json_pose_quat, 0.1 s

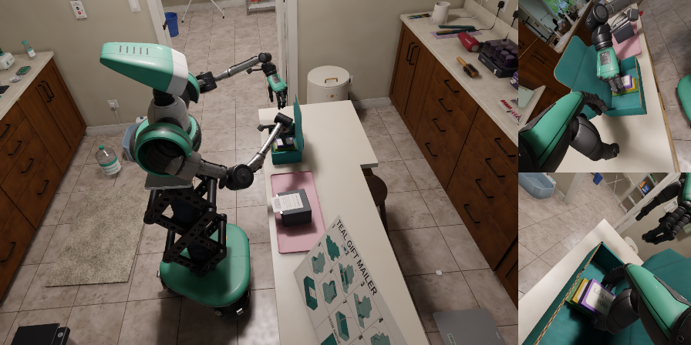R 474 168 930, 12 1 -99, -1 100 1, 47, tips 14 12 124, 23 74 125, 6 74 125, -10 42 56, -22 42 51. L 456 342 1032, -1 0 -100, -47 88 0, 63, tips 15 -8 124, 24 -86 125, 6 -86 125, -10 -40 66, -21 -39 60. Base. Camera 367 -1179 2007, -2 73 -68, 99 -6 -8
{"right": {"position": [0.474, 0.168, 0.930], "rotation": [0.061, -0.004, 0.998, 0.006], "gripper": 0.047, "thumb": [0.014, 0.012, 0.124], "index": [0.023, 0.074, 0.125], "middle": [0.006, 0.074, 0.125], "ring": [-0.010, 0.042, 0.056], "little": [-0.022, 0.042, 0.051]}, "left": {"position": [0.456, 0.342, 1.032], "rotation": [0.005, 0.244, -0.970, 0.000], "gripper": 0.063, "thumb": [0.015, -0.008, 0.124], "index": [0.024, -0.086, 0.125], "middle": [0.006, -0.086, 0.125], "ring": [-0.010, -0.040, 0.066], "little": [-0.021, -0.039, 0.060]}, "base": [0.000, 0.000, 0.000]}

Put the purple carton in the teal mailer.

{"right": {"position": [0.474, 0.168, 0.927], "gripper": 0.032, "thumb": [0.015, 0.029, 0.122], "index": [0.022, 0.066, 0.124], "middle": [0.006, 0.066, 0.123], "ring": [-0.011, 0.042, 0.056]}, "left": {"thumb": [0.015, -0.009, 0.124], "index": [0.024, -0.085, 0.125]}}
